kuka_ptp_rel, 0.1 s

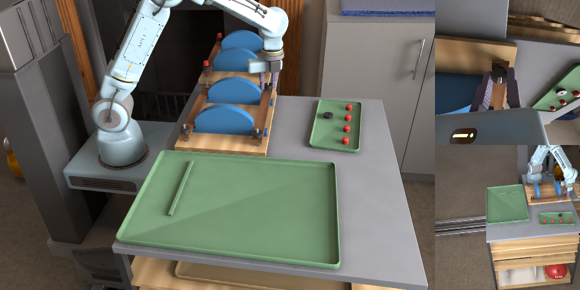R joints -16 26 9 98 -23 66 78, 525 187 59, 0 0 -100, 94 33 0, 25. Torso joints 238. Base. Camera 638 -971 654, -21 79 -58, 98 21 -6

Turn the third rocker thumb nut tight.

PTP_REL {A1 -1.86, A2 -0.21, A3 -3.00, A4 0.27, A5 1.69, A6 -0.27, A7 10.55}
GRIP(0.0)
